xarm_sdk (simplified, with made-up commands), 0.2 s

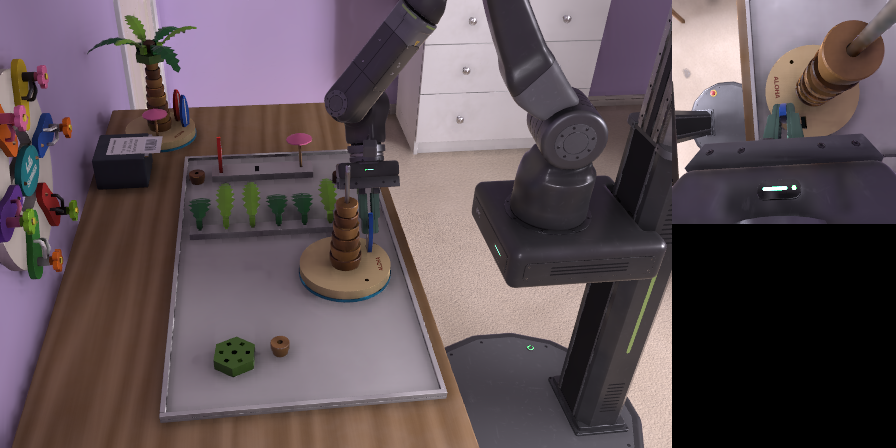R 416 27 80, 0 50 -87, 100 0 0, 7. Base. Camera 625 1091 838, -11 -81 -57, -99 12 2
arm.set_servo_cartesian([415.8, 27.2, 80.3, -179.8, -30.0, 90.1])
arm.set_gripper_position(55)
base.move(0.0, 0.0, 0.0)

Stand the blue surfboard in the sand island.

arm.set_servo_cartesian([416.3, 27.2, 79.9, -180.0, -29.9, 90.2])
arm.set_gripper_position(132)
base.move(-0.1, 0.1, 0.0)
